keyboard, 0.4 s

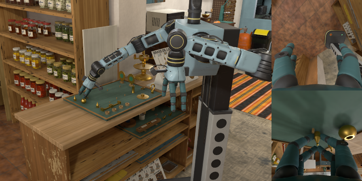R -331 716 1702, -49 86 11, -22 0 -97, 11, tips 19 -12 131, 19 15 131, -19 7 128, -19 -5 128. L 142 416 954, 0 100 0, -16 0 99, 112, tips 19 66 131, 19 -66 131, -19 -66 131, -19 66 131. Base. Camera 751, 1 37 93, 100 -1 0

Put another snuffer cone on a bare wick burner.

R> r5 x11 index 0 -1 -1 ring 0 1 0
